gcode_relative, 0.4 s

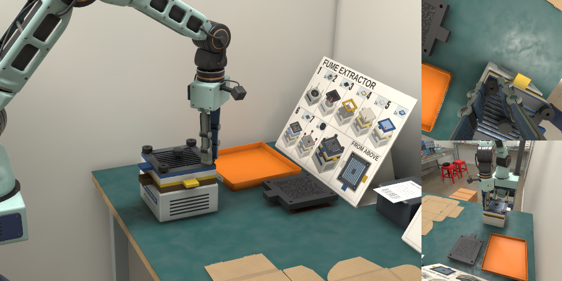R 544 3 156, 0 0 -100, -73 -68 0, 23. Base. Camera -48 -1366 806, 37 85 -38, 92 -39 1

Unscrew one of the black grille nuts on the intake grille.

G91 G1 X-0.3 Y-0.7 Z-0.9 A0.4 B0.3 C36.4 S18.7
